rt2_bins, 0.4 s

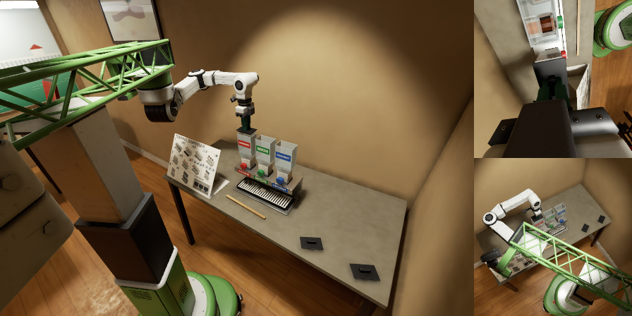R 519 -332 409, 0 -1 -100, -86 51 -1, 13. Base. Camera -476 -464 890, 82 16 -55, 14 -99 -8

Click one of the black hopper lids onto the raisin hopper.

0 129 128 125 129 128 128 254 128 128 128
